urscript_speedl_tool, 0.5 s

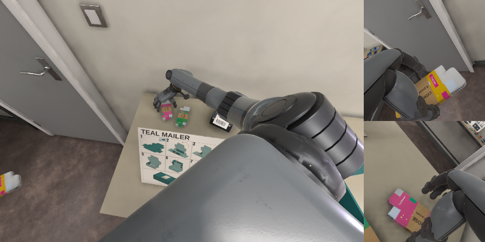R -88 738 538, 1 100 0, -98 0 -19, 84, tips 17 -4 124, 28 96 125, 6 98 124, -17 97 121. L -518 456 60, 0 100 0, 50 0 -87, 54, tips 18 -12 124, 27 -83 125, 6 -82 125, -16 -81 121. Base. Head -38 59. Camera 1580, 0 86 52, 100 0 0

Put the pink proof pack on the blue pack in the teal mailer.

speedl(in_tool([0.002, 0.004, 0.024, 0.00, 0.00, 0.03]), a=5) # right
rq_move(32) # right
set_thumb([0.000, 0.000, 0.000]) # right
set_index([0.000, 0.000, 0.000]) # right
set_middle([0.000, 0.000, 0.000]) # right
set_ring([0.000, 0.000, 0.000]) # right
speedl(in_tool([0.000, 0.000, 0.000, 0.00, 0.00, 0.00]), a=5) # left
rq_move(152) # left
set_thumb([-0.002, 0.000, -0.002]) # left
set_index([0.000, 0.000, 0.000]) # left
set_middle([0.000, 0.000, 0.000]) # left
set_ring([0.000, 0.000, 0.000]) # left
set_base([0.000, 0.000, 0.000])
set_head([0.00, 0.00])
